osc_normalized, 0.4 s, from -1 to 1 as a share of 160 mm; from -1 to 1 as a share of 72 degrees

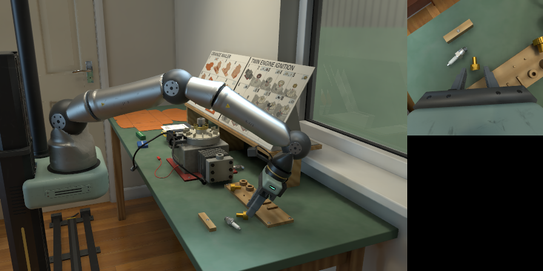R 498 -372 37, -43 24 -87, 49 87 0, 40. Base. Camera 42 -1212 539, 33 90 -29, 94 -35 0

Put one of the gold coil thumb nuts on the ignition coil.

[-0.057, 0.031, -0.105, 0.001, 0.000, 0.005, 0.27, 0.000, 0.000, 0.000]
